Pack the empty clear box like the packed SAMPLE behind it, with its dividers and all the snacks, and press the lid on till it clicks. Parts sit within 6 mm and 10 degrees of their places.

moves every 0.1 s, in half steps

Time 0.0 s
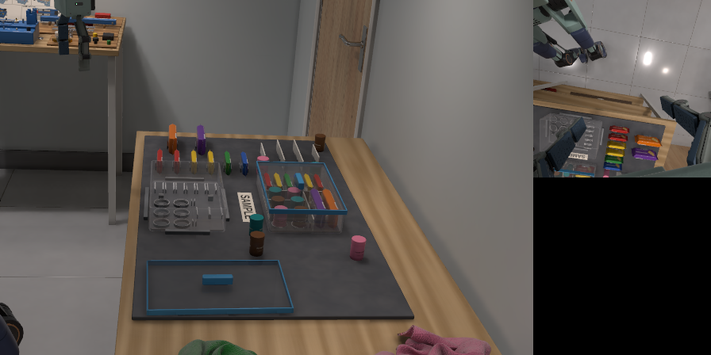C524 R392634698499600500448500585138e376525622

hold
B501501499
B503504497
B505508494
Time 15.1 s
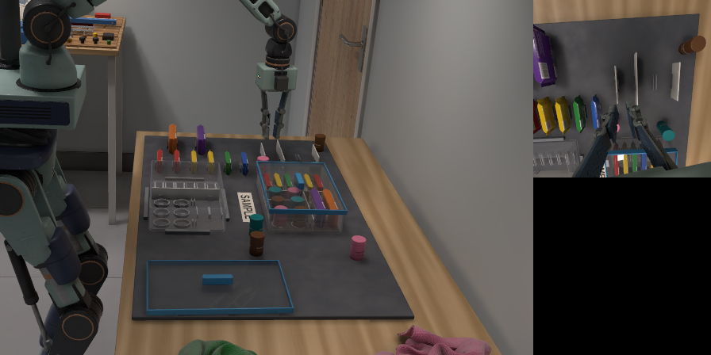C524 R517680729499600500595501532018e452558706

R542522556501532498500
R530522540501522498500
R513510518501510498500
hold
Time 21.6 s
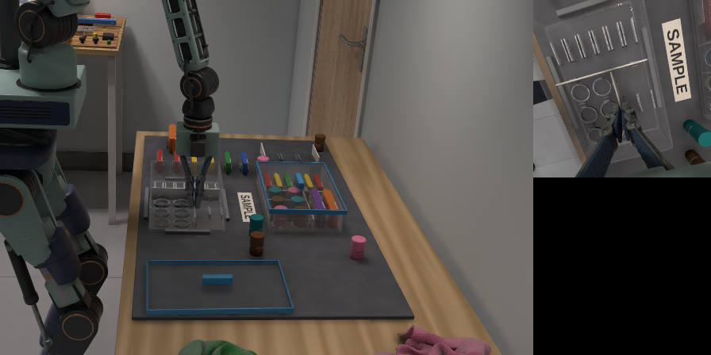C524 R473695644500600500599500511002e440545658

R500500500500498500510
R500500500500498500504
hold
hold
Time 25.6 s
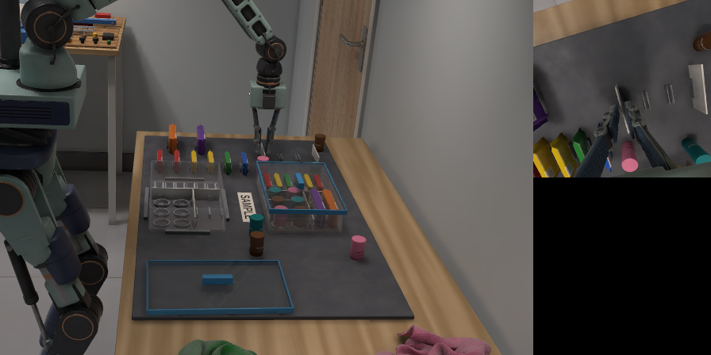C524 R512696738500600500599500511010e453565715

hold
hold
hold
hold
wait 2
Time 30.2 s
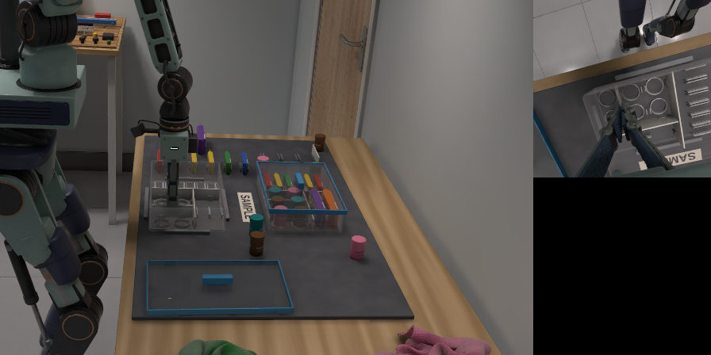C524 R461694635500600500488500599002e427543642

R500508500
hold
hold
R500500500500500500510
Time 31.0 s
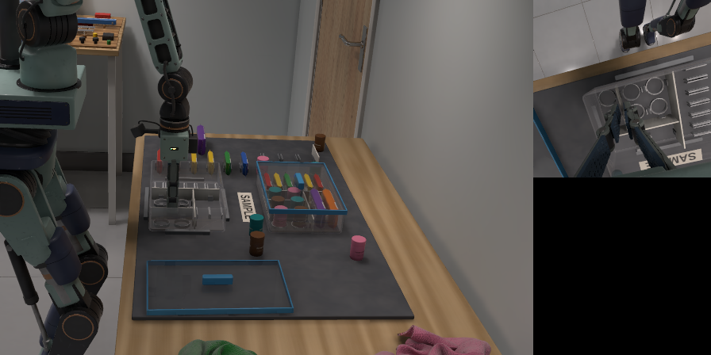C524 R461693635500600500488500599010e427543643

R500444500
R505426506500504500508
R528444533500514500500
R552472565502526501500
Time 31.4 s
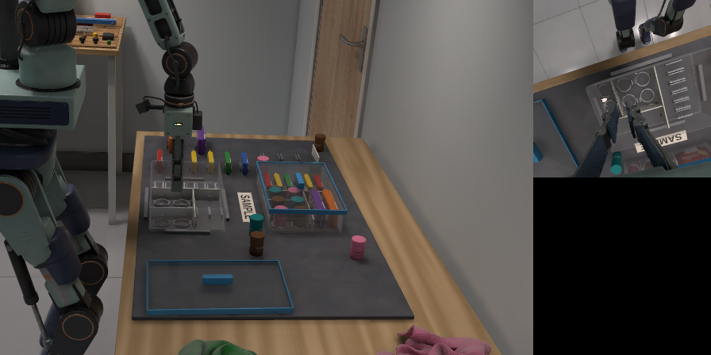C524 R465680640501600500495500600018e420535648

R568490582502534501500
R569496585502536501500
R570500583501536498500
R568502582501534498500
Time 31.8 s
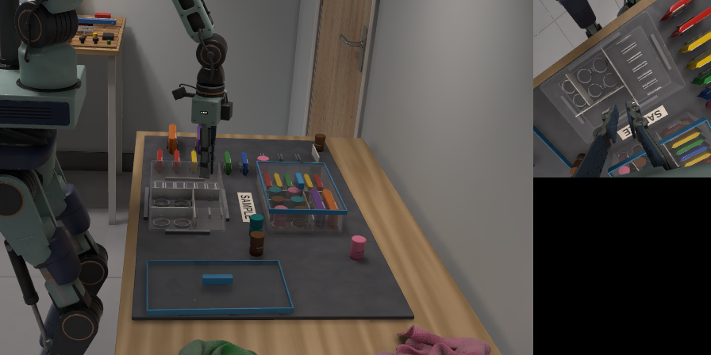C524 R480680659501600501523499597018e429537660

R568500582502534499500
R566500581502534499500
R568500582501534498500
R568500582501534498500
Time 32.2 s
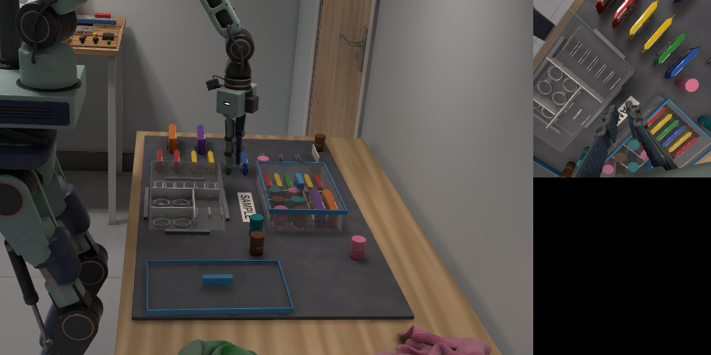C524 R493680675501600501544499590018e439540671

R570500583501536496500
R567500580501534498500
R568500582502534499500e534532547
R570500583503534497500e532534547
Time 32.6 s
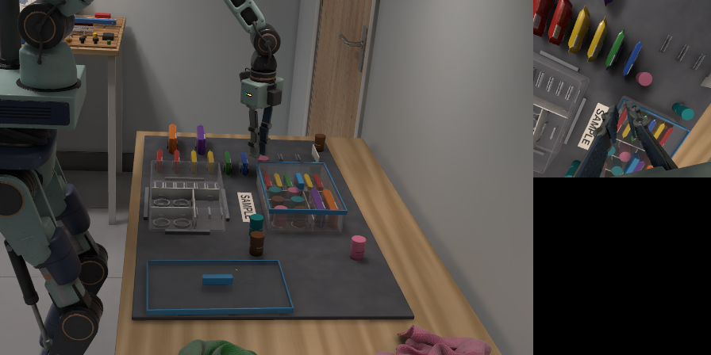C524 R510680696502600502569498572018e447547683

R570500583501536496500e531538553
R567500584501536498500
R568502582501534498500
R570500583501534496500
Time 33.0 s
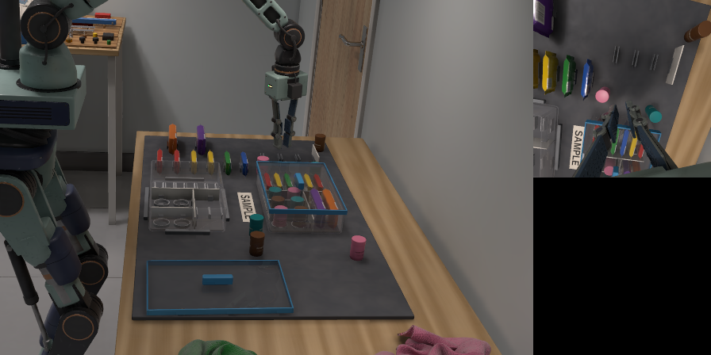C524 R526680714503600501586497551018e454557696

R568500582501534496500
R569502585503534497500
R570506583503534497500
R569508578501534496500
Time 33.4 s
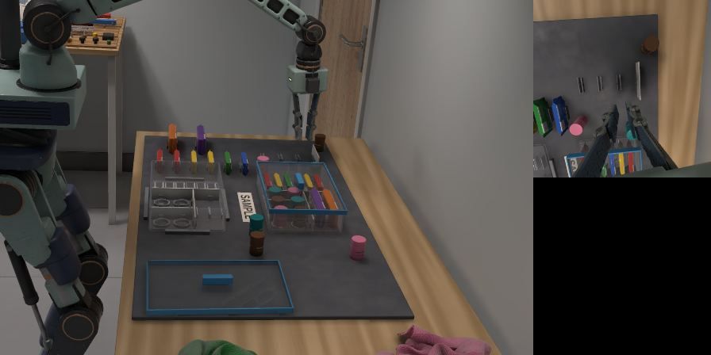C524 R541680732504600501596496527018e460572708

R562516572501530498500
R549524560501524498500
R530518534501514496500
R512506510
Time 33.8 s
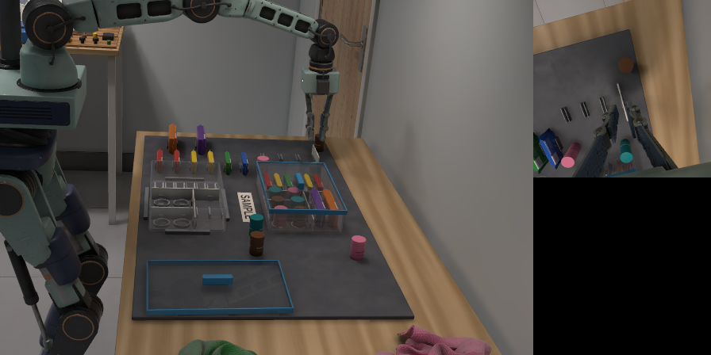C524 R549684743504600500599496512018e464596715

R506496500
hold
R502500501
R500502500
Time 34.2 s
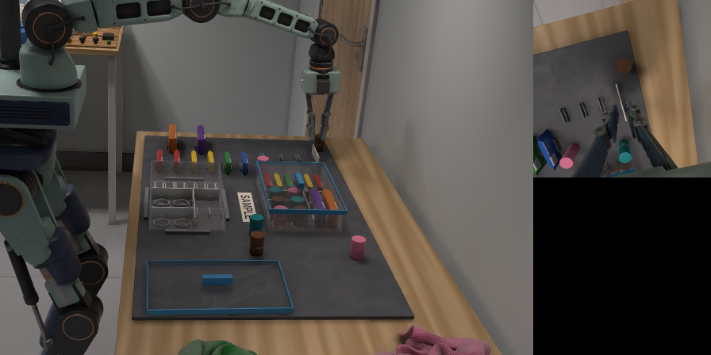C524 R549684743505600501599495512018e464595715

R499524502500502500500
R498550506500504500500
R501556504
R501546502
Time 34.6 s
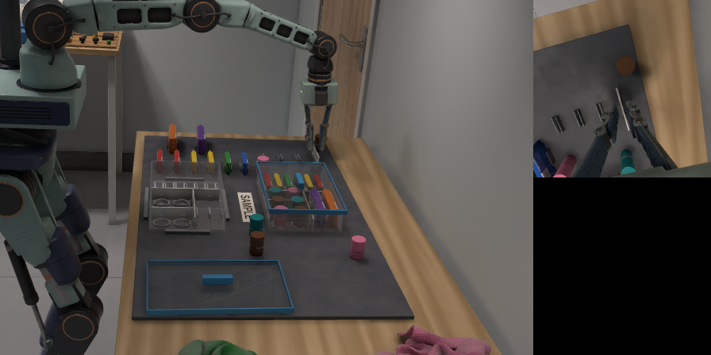C524 R549692743505600500599495511018e465601716

R502526501
R500508500
hold
R500498500500500500482
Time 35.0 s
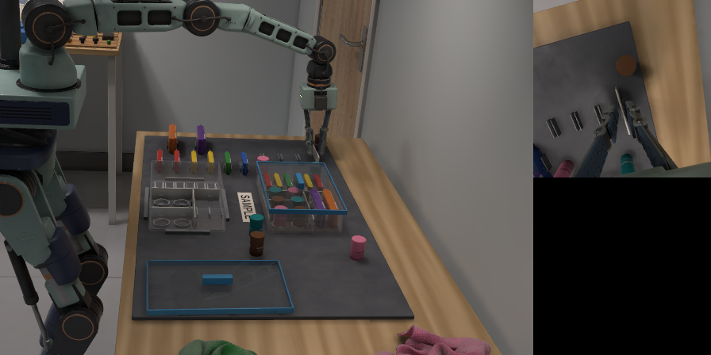C524 R549696743505600500599495511018e465604716

hold
hold
hold
hold
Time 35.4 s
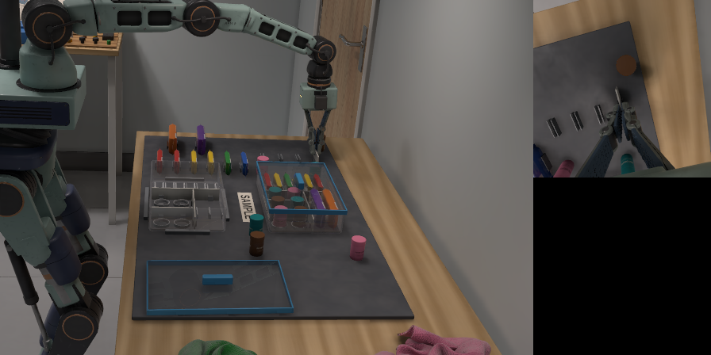C524 R549696743505600500599495511002e465604716

hold
hold
hold
R500488500
R500468500
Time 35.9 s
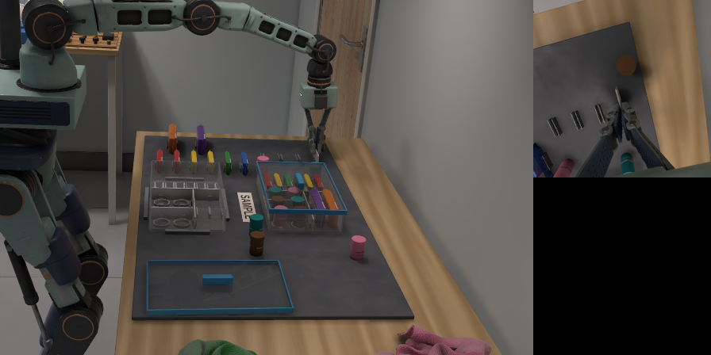C524 R549694743505600500599495511002e465603716

R500434500
R497414497
R479426479500490500500
R460450459499480502500
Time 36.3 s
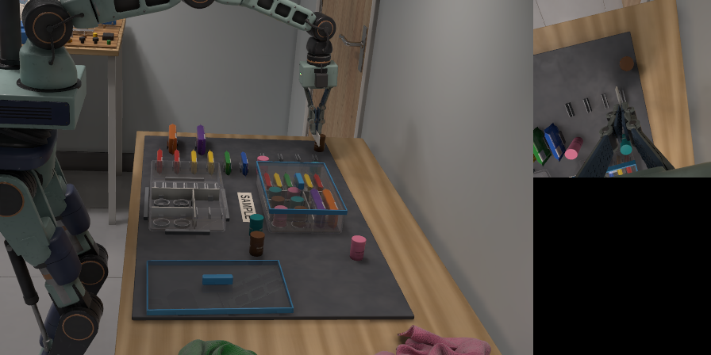C524 R547680742506600501599494514002e463587715

R448470443499474502500
R438484432499470504500
R429494428497466503500
R428498425497464503500
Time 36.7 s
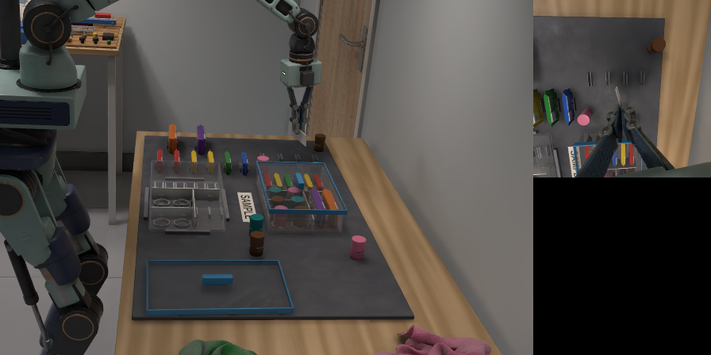C524 R533675726505600501592494539002e456564706

R428500425499464504500e472436444
R428502423499464504500e474444440
R430500426499466504500
R429500428497466503500
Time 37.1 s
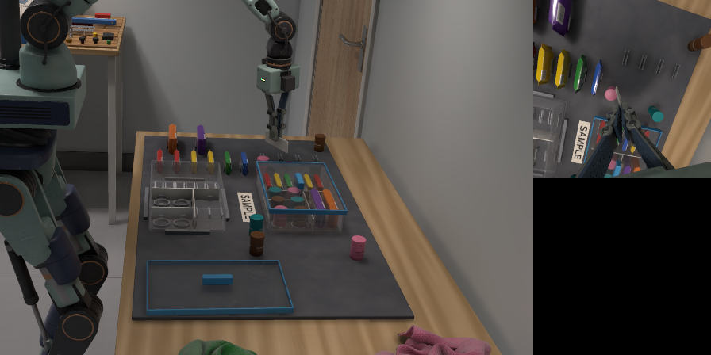C524 R517675709504600502578496562002e449550694

R428500425497464503500
R430500426499464504500
R430500426499464504500
R432500426499466502500
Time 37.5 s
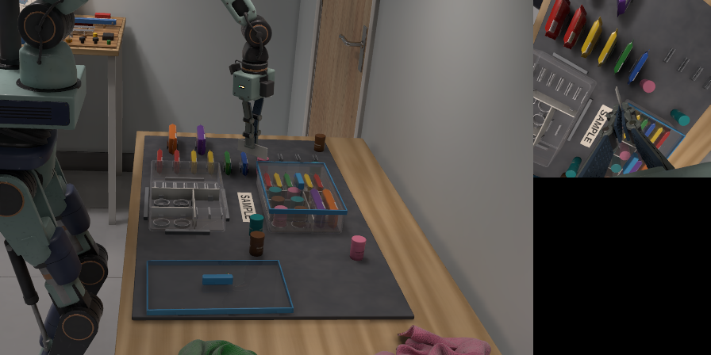C524 R503675695503600502561497579002e442542684

R430500426498466501500
R432500426498466501500
R432500426499464504500
R430500426499464504500
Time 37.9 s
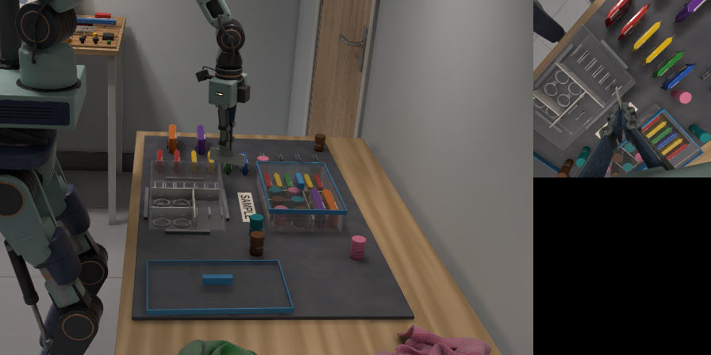C524 R488675678502600501537498593002e433536673

R430500426498464501500
R431500428498466501500
R431500428499466504500
R432502426499464502500
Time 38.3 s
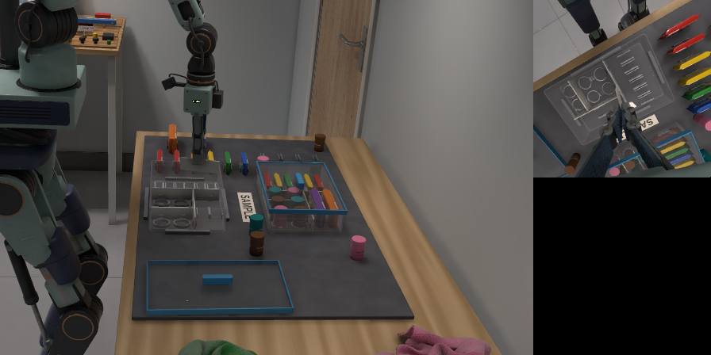C524 R471675660501600501508499600002e424532664

R435508429498466501500
R441516437498470501500
R460514457499480502500
R482506482499492502500
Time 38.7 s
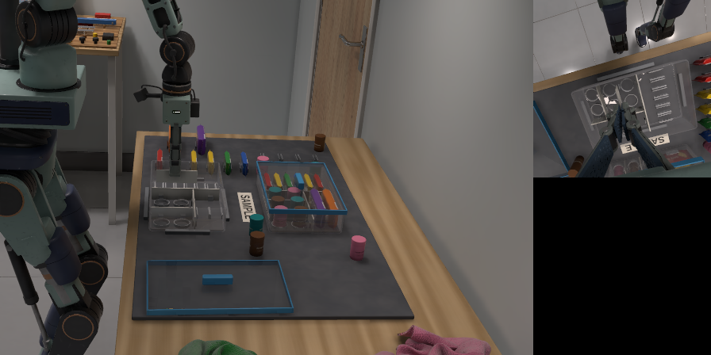C524 R460678648501600501489499599002e418531656

hold
hold
hold
R496506499500500500500
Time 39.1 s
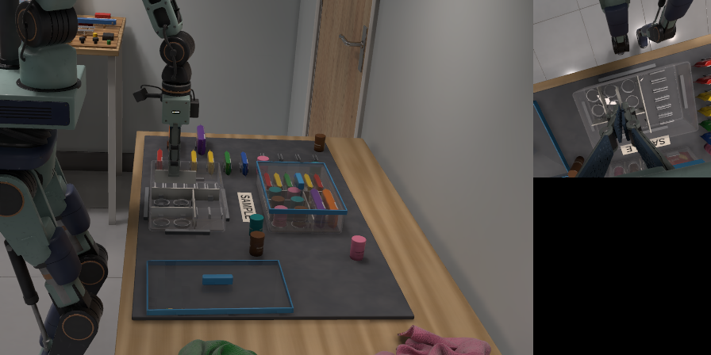C524 R460678648500600500489500599002e418531656

R494514498
R496522499
R498526499
R496530499
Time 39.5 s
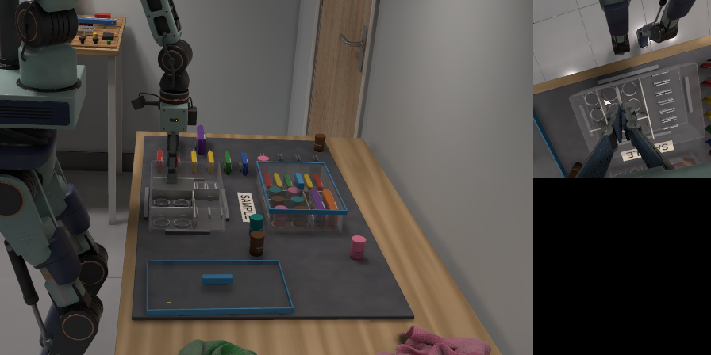C524 R459683648500600500489500599002e421533655

R496532501
R496538501
R500540500
R500534500
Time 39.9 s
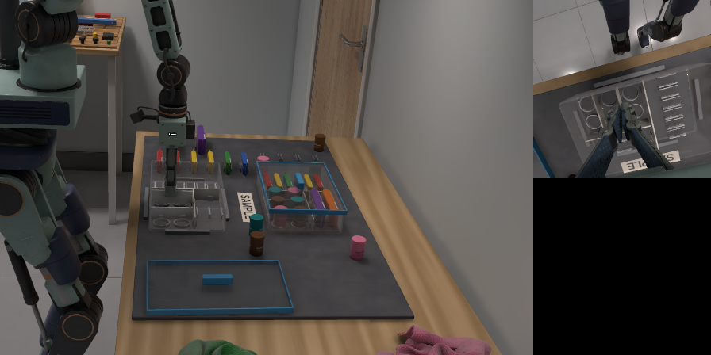C524 R458691648500600500489500599002e428538653

R500524500
R500518500
R500514500
R500506500
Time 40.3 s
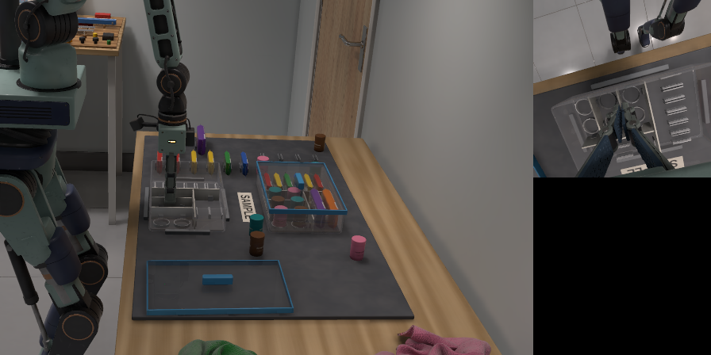C524 R458695648500600500489500599002e432541653

hold
hold
R500502500500500500510
R500502500500500500504
R500494500
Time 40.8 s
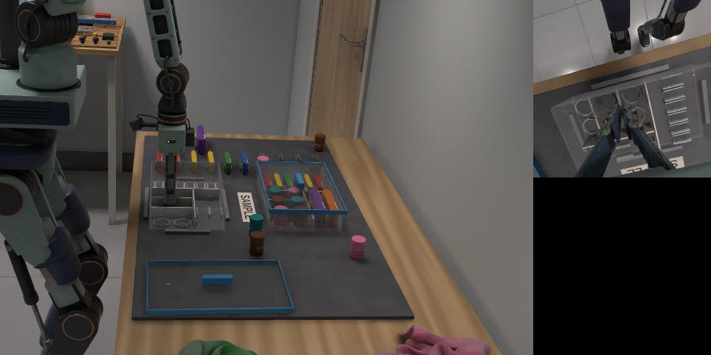C524 R458695648500600500489500599012e432541653

R500480500
R500456500
R500430500e435456502
R497434518500508500526
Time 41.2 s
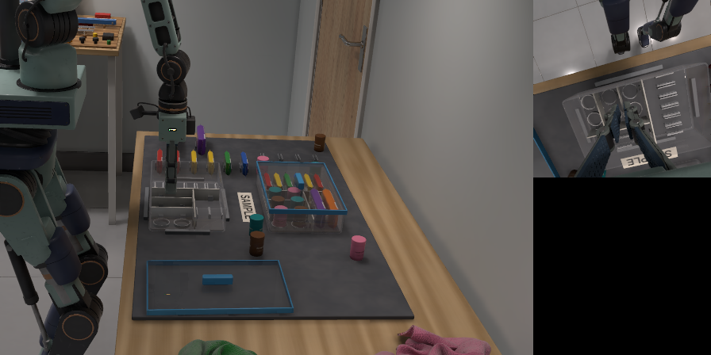C524 R458686648500600500489500599010e424535654

R493460552500524500500
R494484579502534501500
R492494585501536502500
R490498585502538501500
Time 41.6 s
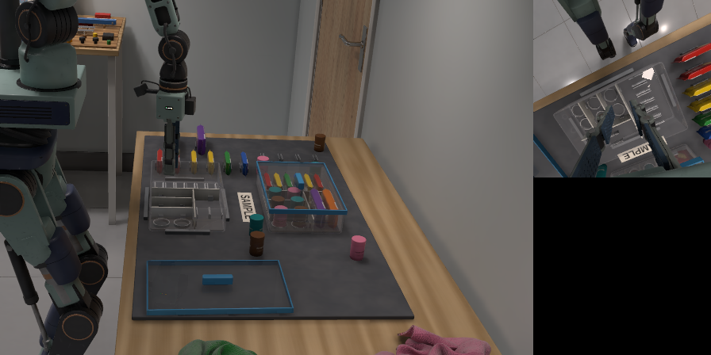C524 R457680663500600500511500599036e421530665

R492498585500538500500
R491500583500538500500
R492500585502538501500
R490500585502538501500
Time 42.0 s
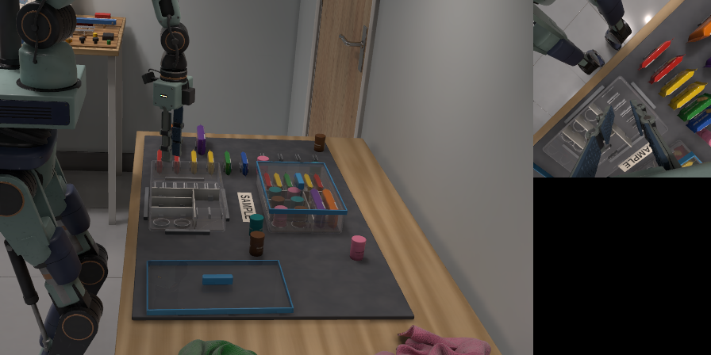C524 R455680682500600500539500592036e422528679

R492500585502538501500
R492500585500536500500
R492500585500538500500
R490500585502538501500
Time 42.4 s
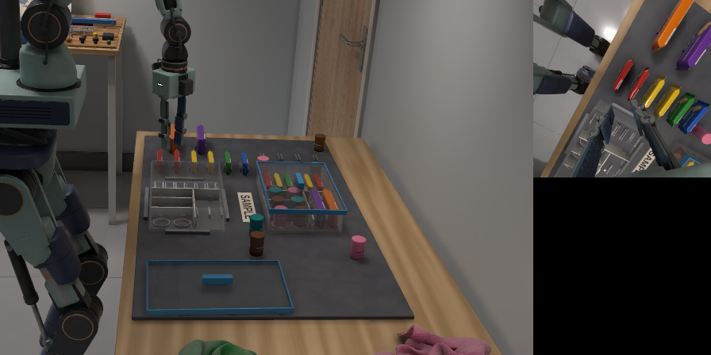C524 R453680701500600499564501577036e421528693

R490500585502538499500
R492502585502538499500
R493502583500536500500
R492500585500538500500e488508549
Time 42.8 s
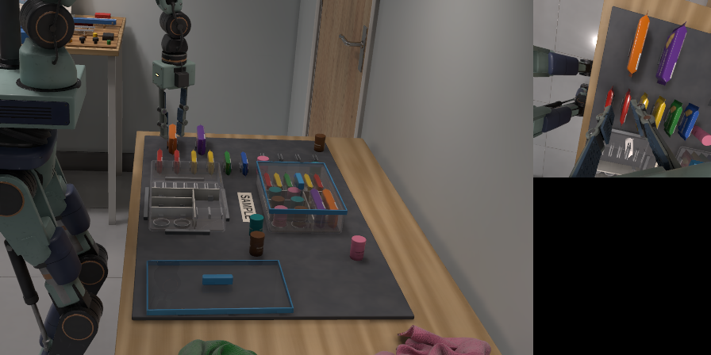C524 R451680719500600499583500555036e419529706

R490500585502538501500e487508544
R492502585502538501500e486512550
R493506588502538499500e486514554
R491512581501536498500
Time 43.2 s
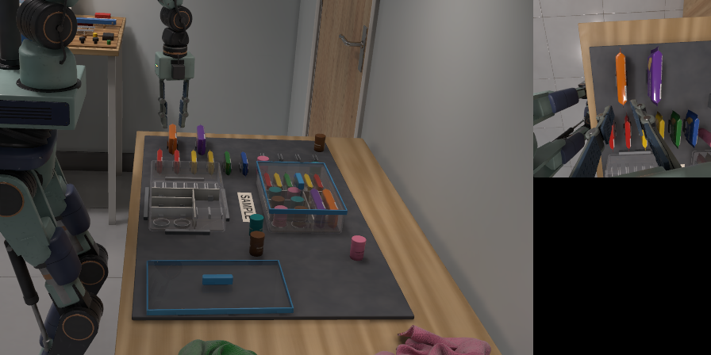C524 R449680738500600500596500529036e416532718

R493520573500532500500
R495520553502524501500
R498510522
hold
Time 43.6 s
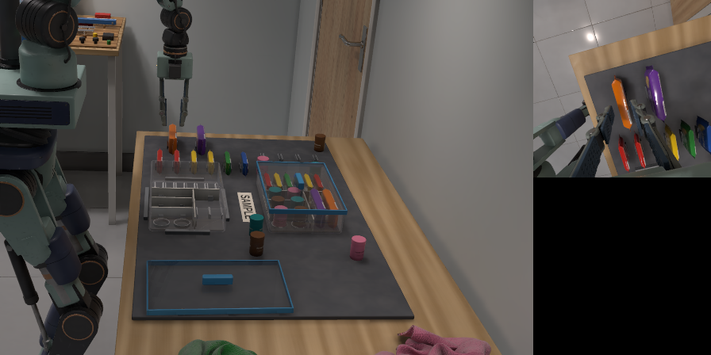C524 R448684750500600500599500512036e415536727

hold
R500500500
R500502500500500500500
R501512498
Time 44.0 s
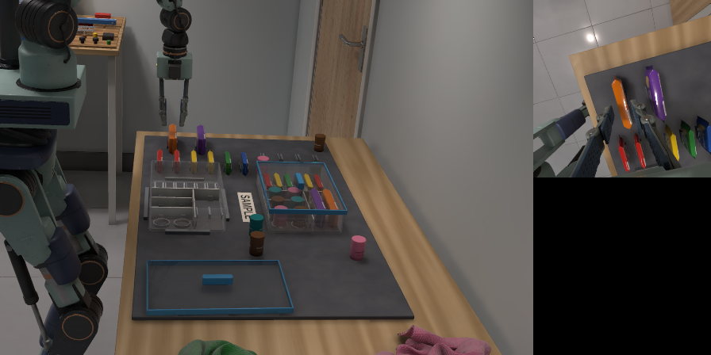C524 R448684750500600500599500512036e415536726

R501522498
R501530498
R501530498
R500520500
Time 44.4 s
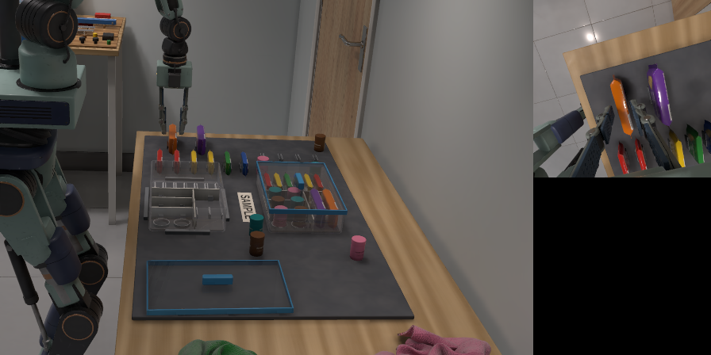C524 R448690749500600500599500512036e419540729

hold
R500500500
R500500500500500500483
hold
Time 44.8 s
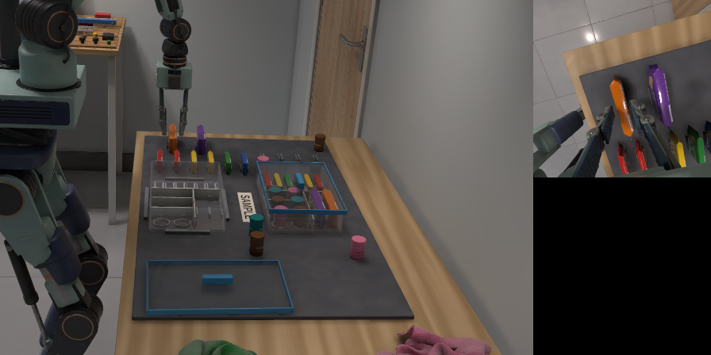C524 R448691749500600500599500512031e419540730

hold
hold
hold
hold
R500486500500500500496
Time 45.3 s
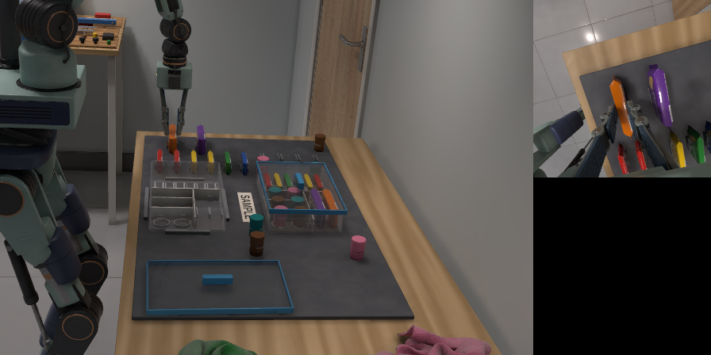C524 R448691749500600500599500512021e419540730

R500468500
R501436498
R504412495
R510424465501500498500
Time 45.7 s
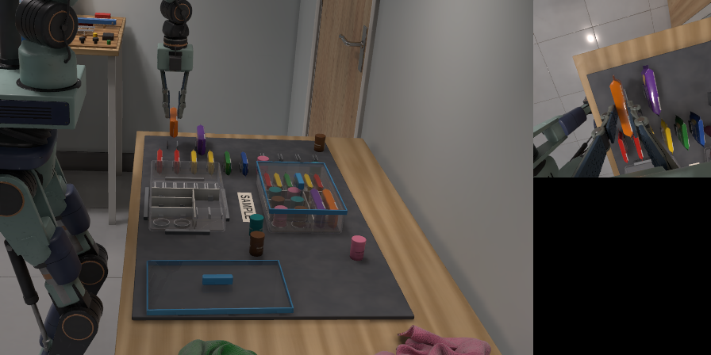C524 R449676748501600501599499512021e411532723

R522450431499500496500
R530474411499500496500
R532488403499500496500
R530496403500500494500
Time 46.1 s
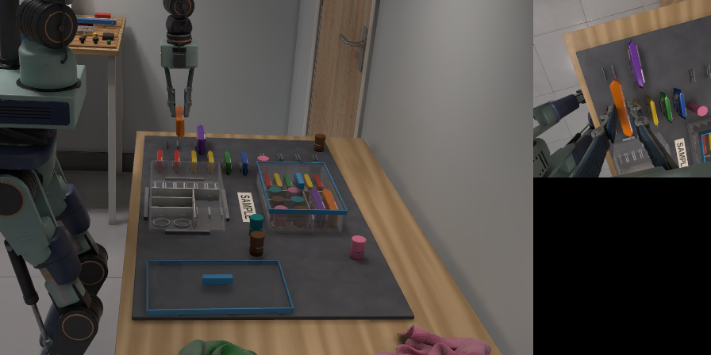C524 R455670728504600501599496512021e409526710

R531500401500500494500
R530500403500500494500
R533500401498500493500
R533500399498500493500
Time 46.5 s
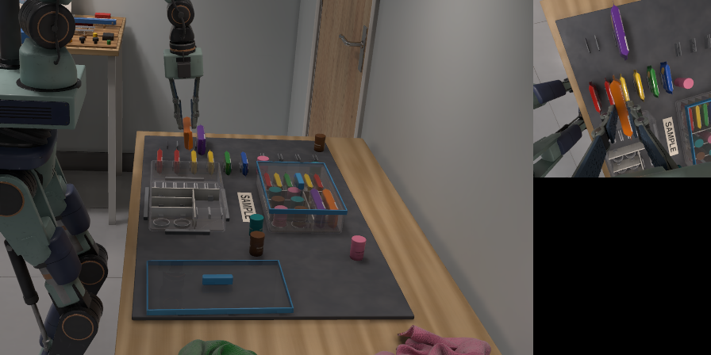C524 R462670706509600502599491512021e411525700

R531500399500500494500
R533500401500502494500
R532500403500500494500
R533500401498500493500
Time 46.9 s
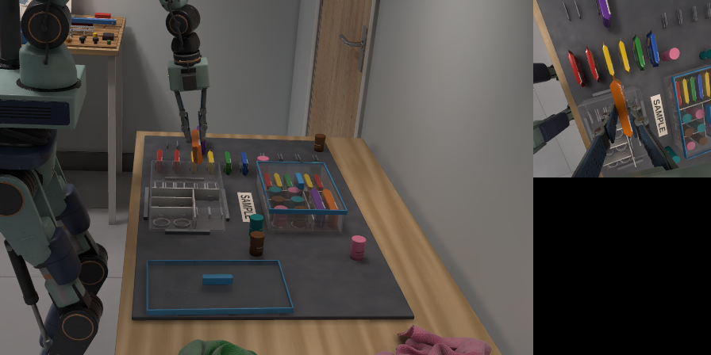C524 R469670685514599503598486512021e415525689

R530500403
R531500401500500494500
R533502401500500494500
R533502401500500494500
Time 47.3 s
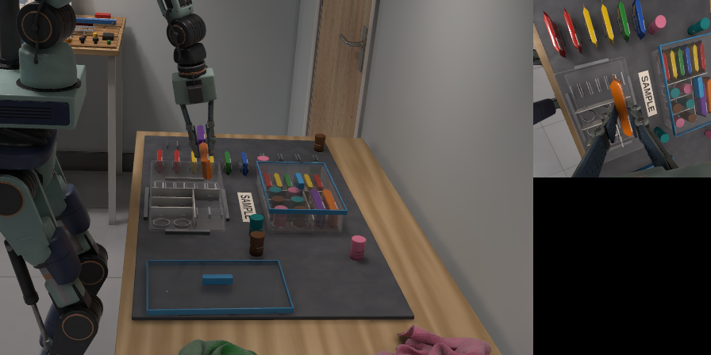C524 R475670666518598503598482512021e419527677

R532504403500500494500
R527510414500502494500
R524514426
R514510458499500496500
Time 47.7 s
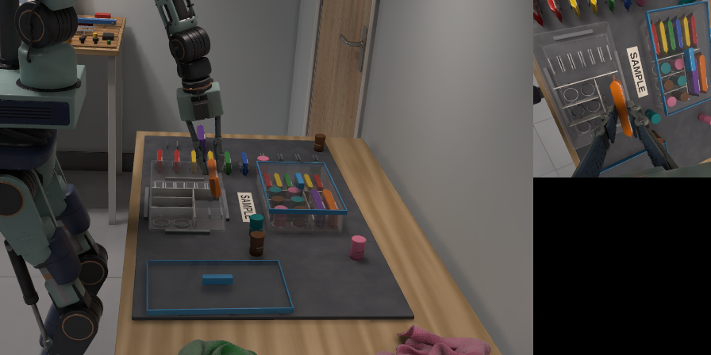C524 R482672646521598503597479511021e423531665

R506502487
R498498499
hold
R499502502
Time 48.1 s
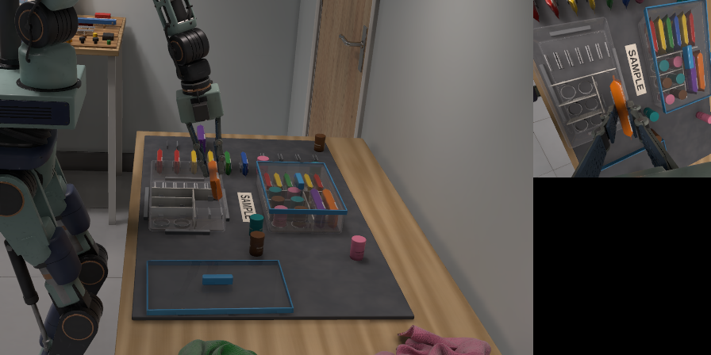C524 R482673644523597503597477511021e423531663

R503504505
R505510506
R503524503
R501538502
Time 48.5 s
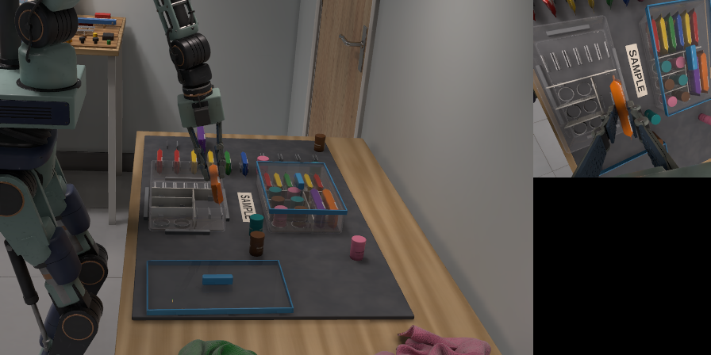C524 R483676645523597503597477511021e425533663

R499550502
R498554499
R500544500
R500530500
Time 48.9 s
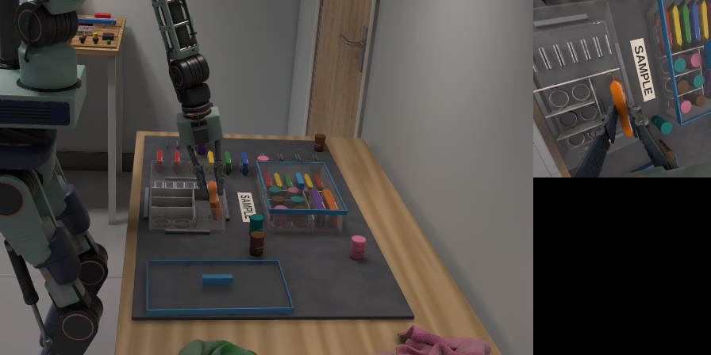C524 R483687645523597503597477511021e431539656

R500520500
R500514500
R500506500
R500502500
hold
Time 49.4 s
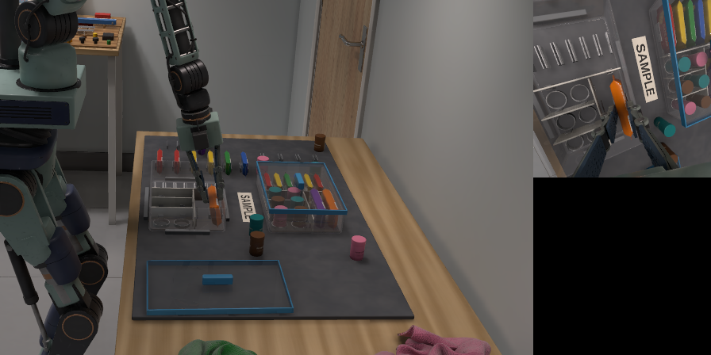C524 R483690645523597503597477511021e433541654

hold
R500502500500500500510
R500502500500500500504
R500494500
